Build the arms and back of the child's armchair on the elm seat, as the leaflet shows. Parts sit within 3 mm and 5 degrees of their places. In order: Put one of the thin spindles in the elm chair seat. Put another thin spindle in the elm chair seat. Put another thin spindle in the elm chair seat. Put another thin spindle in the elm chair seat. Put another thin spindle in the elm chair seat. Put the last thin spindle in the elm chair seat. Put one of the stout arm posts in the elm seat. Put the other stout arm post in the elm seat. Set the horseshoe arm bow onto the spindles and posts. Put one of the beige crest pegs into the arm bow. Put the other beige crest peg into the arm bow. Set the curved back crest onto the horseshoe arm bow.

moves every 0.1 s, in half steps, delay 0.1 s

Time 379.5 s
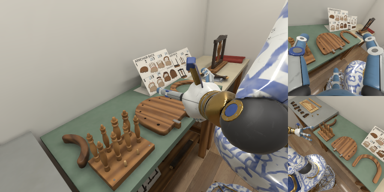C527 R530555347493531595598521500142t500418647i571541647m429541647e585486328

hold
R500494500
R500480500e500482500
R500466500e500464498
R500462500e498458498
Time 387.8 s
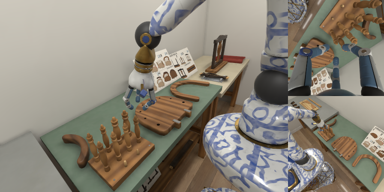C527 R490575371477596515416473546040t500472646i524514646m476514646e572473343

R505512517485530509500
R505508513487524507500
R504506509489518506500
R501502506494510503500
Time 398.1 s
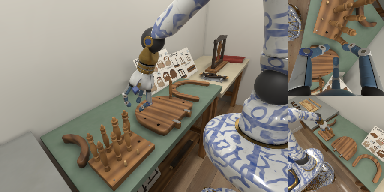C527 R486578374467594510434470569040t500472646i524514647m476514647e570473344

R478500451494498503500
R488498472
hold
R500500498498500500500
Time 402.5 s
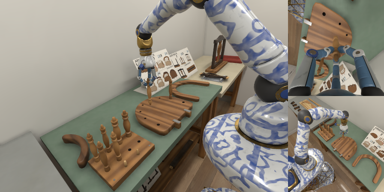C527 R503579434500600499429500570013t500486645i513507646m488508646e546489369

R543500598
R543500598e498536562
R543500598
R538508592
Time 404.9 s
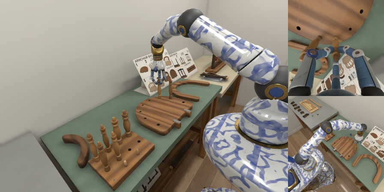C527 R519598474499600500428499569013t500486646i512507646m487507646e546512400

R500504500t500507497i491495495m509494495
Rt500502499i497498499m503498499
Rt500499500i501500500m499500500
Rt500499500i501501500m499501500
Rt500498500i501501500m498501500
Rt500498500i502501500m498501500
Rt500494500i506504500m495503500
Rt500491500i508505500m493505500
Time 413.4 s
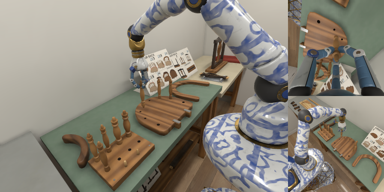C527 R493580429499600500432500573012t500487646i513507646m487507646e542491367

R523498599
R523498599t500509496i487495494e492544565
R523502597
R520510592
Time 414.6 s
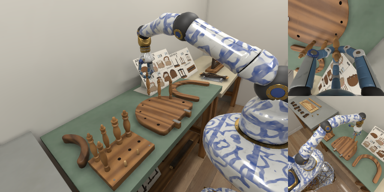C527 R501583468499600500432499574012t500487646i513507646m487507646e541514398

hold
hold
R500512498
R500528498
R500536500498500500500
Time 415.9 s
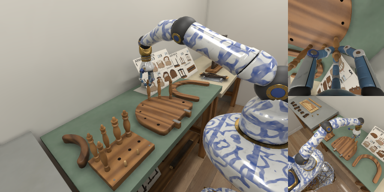C527 R501597468499600499432500574012t500487646i513507646m487507646e539517398

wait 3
Rt500504498i493497497m506496497
Rt500500501i499500500m501500500
Rt500499500i501500500m499500500
Rt500499500i501501500m499501500
Rt500498499i502501499m498501499
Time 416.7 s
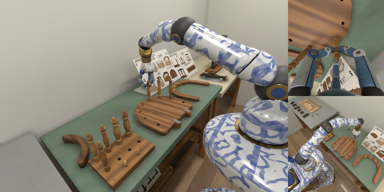C527 R501598468499600499432500574015t500486646i515508646m486508646e539517398

Rt500497500i502502500m498501500
Rt500490500i507505500m493504500
Rt500490501
Rt500494500i504502500
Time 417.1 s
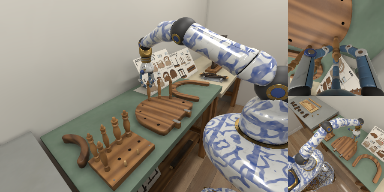C527 R501598468499600499432500574030t500477646i520512646m481511646e539518399

hold
R500490500t500497500i503501501m496502501
R500474500
R500452500
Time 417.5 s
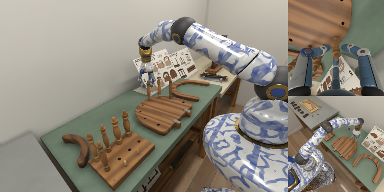C527 R501597468499600499432500574036t500474646i522513646m477513646e539517398

R500432500i501501500m499501500
R493426485505498503500
R484432458514494510500e501424433
R476452437521492516500
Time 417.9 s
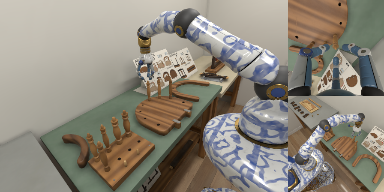C527 R499581464495600504431493572039t500472647i524514647m476514647e541506391

R470478426524490520500
R466496421525490522500
R465500413523490522500
R462500408518488517500
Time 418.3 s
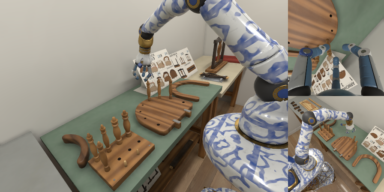C527 R491578447477595521429469563040t500472647i524514647m476514647e548488370

R460500408508486511500
R458500408501486504500
R456500407498486502500
R455500405496486501500
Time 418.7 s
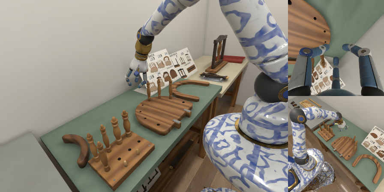C527 R482578426469593522425462554040t500472647i524514647m476514647e552483360

R456500407496486501500e499494462
R456500407496486501500
R456500407496486501500
R455500405496486501500
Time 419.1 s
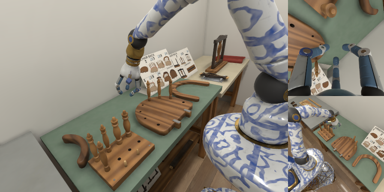C527 R472578404467593516419463546040t500472647i524514647m476514647e552482352

R456500407496486501500
R455500405496486503500
R456500407496486503500
R456498407496486501500
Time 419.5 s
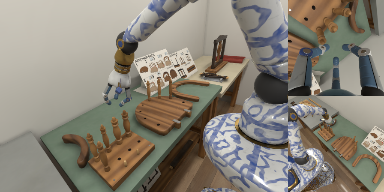C527 R462578382464593511415463538040t500472647i524514647m476514647e551482346

R456500407496486501500
R458500410496486503500
R461500416496486503500e486512472
R466500431496488503500
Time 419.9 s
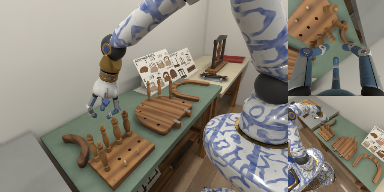C527 R453578362463593505412463530040t500472647i524514647m476514647e547484339

R476500452498492502500
R488498472
R496498489
hold
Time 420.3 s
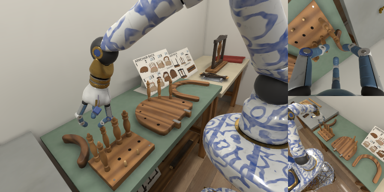C527 R450578354462592503411463527040t500472647i524514647m476514647e546486337

hold
hold
R492504502498500492500
R484510503499498482500
R476518503497498476500
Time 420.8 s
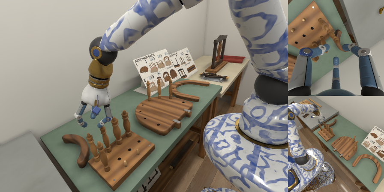C527 R450578354464593502410465527040t500472647i524514647m476514647e545487337

R472520503499500472500
R470522504498500468500
R472528503496500468500
R478540502497500476500
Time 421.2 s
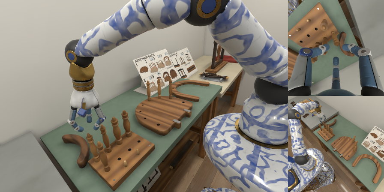C527 R444583355488599501404489527040t500472647i524514647m476514647e527505339

R486550501499500484500
R492552500498500490500
R496548501t500503500i497498500m502498500
R500536500t500508500i493496500m507496500
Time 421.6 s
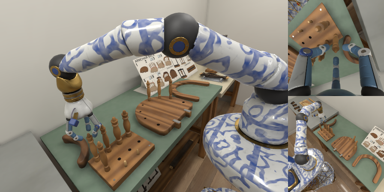C527 R441594355500600500404500527039t500472647i524514647m476514647e519516341

R502522500500500502500t500512500i489494500m510494500
R502512500t500512500i489494500m511494500
Rt500502499i497498499m503498499
Rt500505497i493496496m507496496
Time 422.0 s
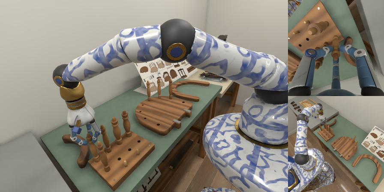C527 R441599355500600500404500527017t500484647i514509647m485508647e519516341

Ri493496496
Rt500505498m506497497
Rt500505498i493496497m507496497
Rt500506498i492495496m508496496
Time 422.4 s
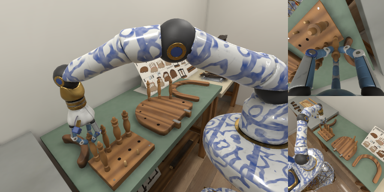C527 R441599355500600500404500527014t500485645i513507646m486508645e519516341

hold
R500496500
R500484500
R500470500m507495497
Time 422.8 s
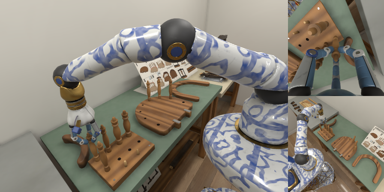C527 R441598355500600500404500527013t500485646i512507646m487508645e520516341

R500454500
R499444504
R498434523
R499432547
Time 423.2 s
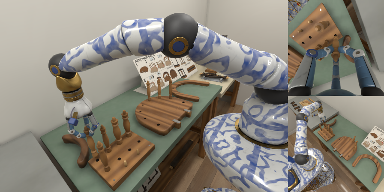C527 R441589355499600500404499527013t500485646i512507646m487507646e521513342

R502458575t500507497i491496496m508495496
R506484595t500508496i490495495m509494495
R517498601t500507497i492496496m508495496
R531500600t500506497m507496496
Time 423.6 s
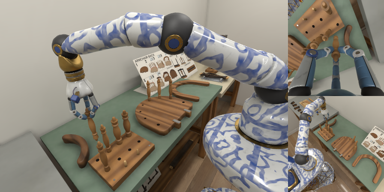C527 R442580373500600500404500527013t500485646i512507646m487507646e521514354

R544498593e518474529
R554500589e523470524
R558500589m508495496e526470530
R558498589e525476534
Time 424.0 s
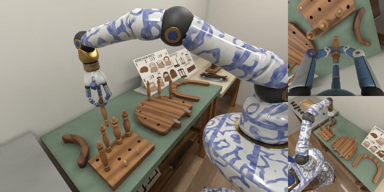C527 R452580394499600500404499527013t500485646i512507646m487507646e526508361

R558498589t500507497i491495495e521480537
R557500587500500500500t500506497i493496496m507495496e519486537
R557500587
R557498587
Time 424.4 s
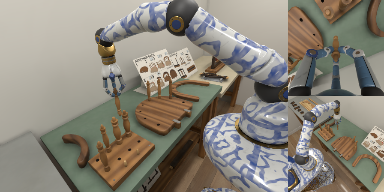C527 R462580412499600499404499527013t500485646i512507646m487507646e529505367

R558498589
R558500589
R556500589
R555500587
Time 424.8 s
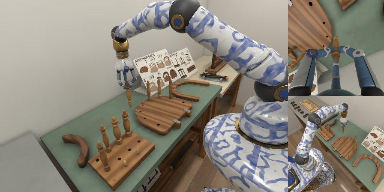C527 R475580432499600499404499527013t500485646i512507646m487507646e534504377

R554506581
R549514572500502500500
R533516553
R521514535
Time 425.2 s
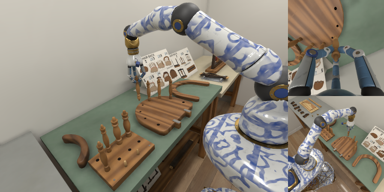C527 R487582452499600499404500528013t500485646i512507646m487507646e538509390

R511506514
hold
hold
hold
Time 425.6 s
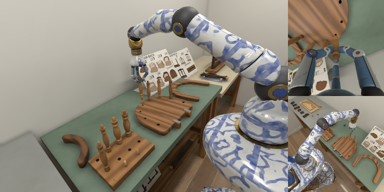C527 R489583455499600499404499528013t500485646i512507646m487507646e539510391

R500514502
R500528502
R500536502
R502538502
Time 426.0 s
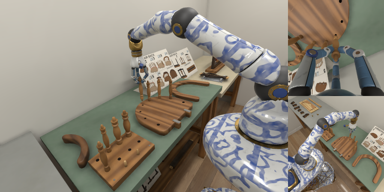C527 R489587455499600499404500528013t500485646i512507646m487507646e538511392

R502530502
R500522500e491508498
R500520500
R500522500
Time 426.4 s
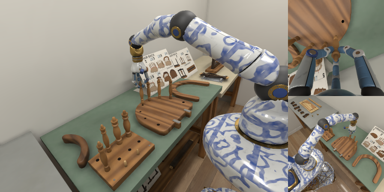C527 R489594455499600499404500528013t500485646i512507646m487507646e536513392

R500520500
R500516498
R500510498
hold
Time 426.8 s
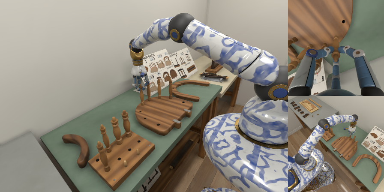C527 R489598455499600499404500528013t500485645i512507646m487507645e536514392

Rt500507497i491495496m508495496
Rt500508496i490494495m510494495
Rt500507497i492495496m508495496
Rt500502499i497498499m503498499
Rt500499500i501500500m499500500
Rt500498500i501501500m499501500
Rt500498500i502501500m498501500
Rt500498500i502502500m498501500
Rt500494500i506504500m494503500
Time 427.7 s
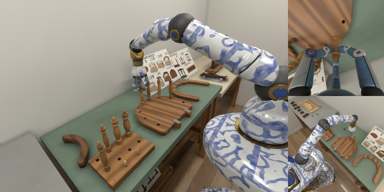C527 R489598455499600499404499528017t500483646i514508646m485508646e536514392

Rt500492500i508504500m494504500
Rt500495501i506503501m495503501
hold
R500496500t500496501i504502501m496503501
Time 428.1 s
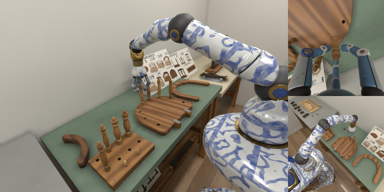C527 R489598455499600499404500528032t500476646i521512646m480511646e536514392

R500480500
R500462500
R500440498
R498424492502500502500
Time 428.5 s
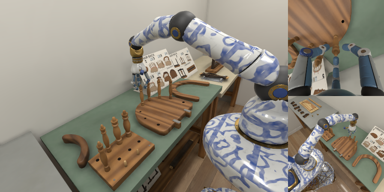C527 R489592455499600500404499528039t500472647i524514647m476514647e537513392

R490426467510500510500
R482442438516498519500
R475468415521500524500
R472490406521500526500
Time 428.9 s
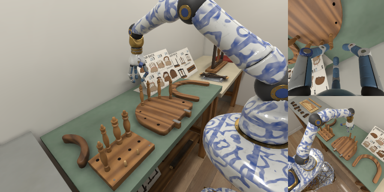C527 R486578446488599509405486527040t500472647i524514647m476514647e541499382

R470498398517500525500
R470500398512500522500e533454426
R468502398505498515500e523470439
R466502399498498509500
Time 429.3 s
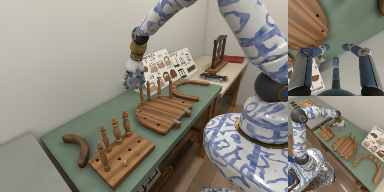C527 R479578424470593520409466524040t500472647i524514647m476514647e550484363

R465500401493498505500
R466500399491498504500
R466500397490498502500
R464500399492498502500
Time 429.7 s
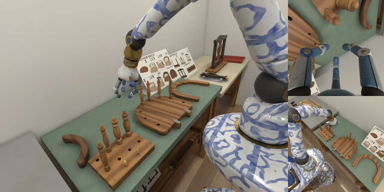C527 R471578398466593515410463525040t500472647i524514647m476514647e553481352

R464500399492498502500
R465500401491498504500
R468498406491498504500
R469498414492498502500
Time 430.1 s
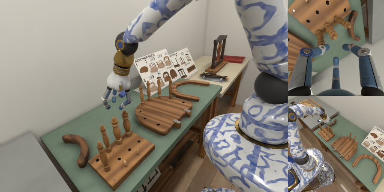C527 R464578378464593509411463526040t500472647i524514647m476514647e553481346

R477500435494498501500
R486502458
R494500481
hold
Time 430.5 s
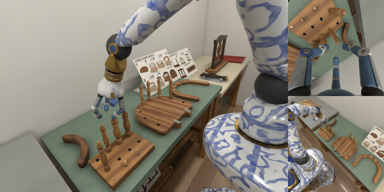C527 R460578365464593506411463526040t500472647i524514647m476514647e552481342

R500498502
hold
hold
hold
R492504502497500493500e482512493
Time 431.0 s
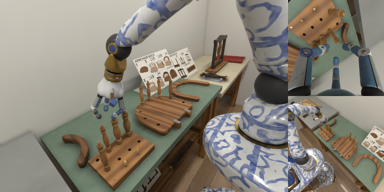C527 R460578365463593506411463526040t500472647i524514647m476514647e552481342

R484510503497500484500
R476518503495498476500
R474522503494498471500
R473524505494500471500
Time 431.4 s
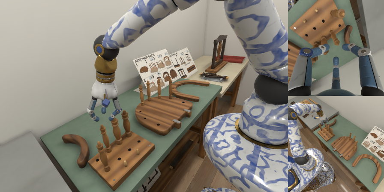C527 R456581365477597503406477526040t500472647i524514647m476514647e544486341

R472528503496500470500
R478540502497500476500
R486550503497500484500
R494550501
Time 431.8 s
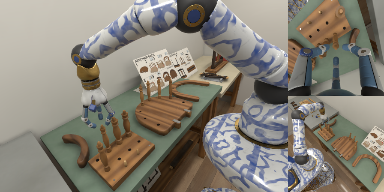C527 R451590366499600500404499527040t500472647i524514647m476514647e527504344

R498546502500500498500t500504500i497498500m503498500
R502534500t500509500i492496500m508495500
R500524500t500513500i489494500m511494500
R500512500t500512500i489494500m511494500
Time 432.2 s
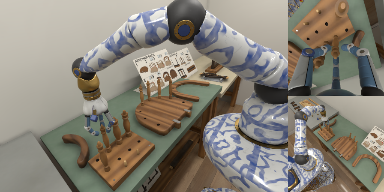C527 R451598366500600500404500527025t500480647i518510647m482510647e524507344

R500502500t500504499i495497498m505497498
Rt500505497i492495496m508495496
Rt500505497
Rt500507497i492496496m508495496
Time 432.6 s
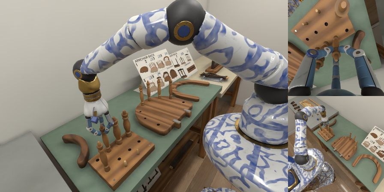C527 R451599366500600500404500527014t500485646i514507646m487508646e524507344

Rt500508497i491496496m509495496
Rt500508497i490495495m510494495
Rt500509497i489494495m511493495
R500496500t500509496i487493494m512493494
